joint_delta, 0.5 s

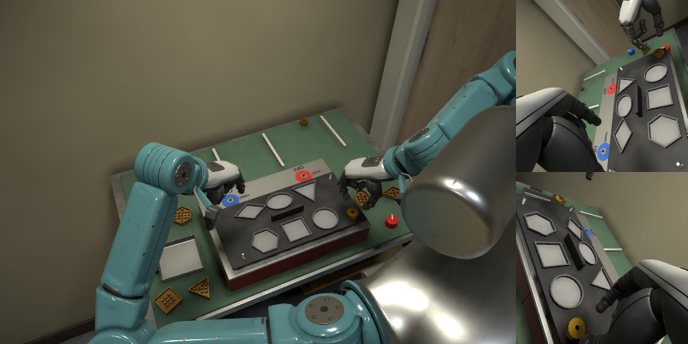R joints 123 20 -84 134 75 -84 87, 373 12 980, 0 -1 -100, 86 51 0, 19, tips 15 23 124, 15 71 125, 7 43 74. L joints 79 73 -26 120 110 -91 -6, 421 290 1046, 0 0 -100, -57 82 0, 62, tips 15 6 124, 15 -99 126, 6 -44 74. Torso joints 187. Base. Camera -77 405 1683, 64 -24 -73, -38 -92 -3

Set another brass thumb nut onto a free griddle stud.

R500500500500500501500500t500500500i500500500m500500500 L499501500500501501500499t500500500i500500500m500500500 B500500552
